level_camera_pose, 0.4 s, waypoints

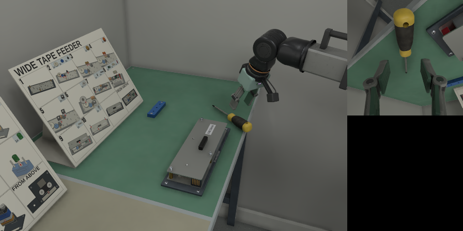R 214 475 908, -18 93 33, -88 0 -48, 48. Base. Camera 561, 0 50 87, 100 0 0
R554619477482593533412500452048 B500500500

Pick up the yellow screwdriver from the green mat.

R555617476463563568412500452048
